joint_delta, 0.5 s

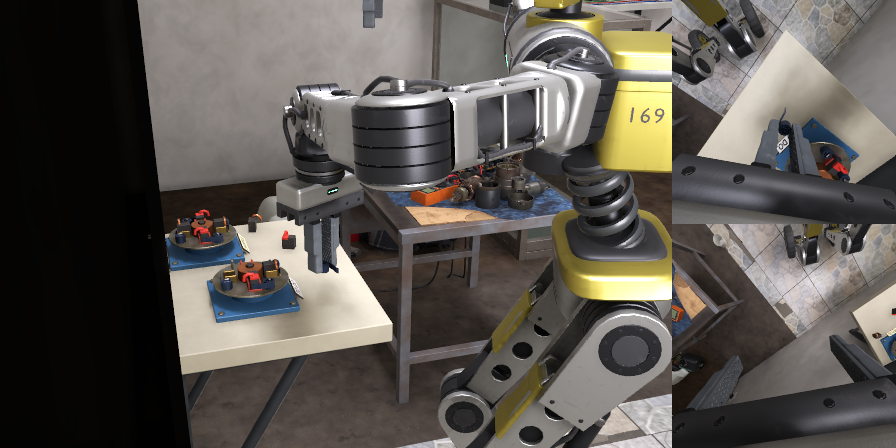R joints -6 130 27 107 -47 93 -150, 344 -313 306, 0 0 -100, 0 100 0, 110. L joints 98 58 -104 126 89 -81 29, 348 208 59, 0 0 -100, 63 78 0, 15. Torso joints 379. Base. Camera 168 1118 511, 16 -90 -40, -99 -17 -1

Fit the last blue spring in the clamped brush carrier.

R500501500499501501500500 L523407523307561477803485
